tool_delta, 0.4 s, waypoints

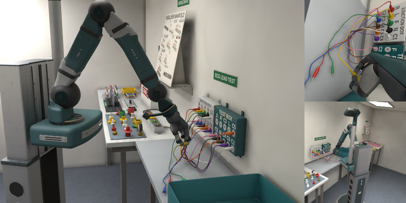R 126 435 1142, 23 79 -57, 64 32 70, 0, tips 16 36 106, 19 56 108, 7 45 63. Base. Camera 575, 0 22 98, 100 0 0

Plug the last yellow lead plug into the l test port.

R445507459506500453500t504517490i503483488m500500500
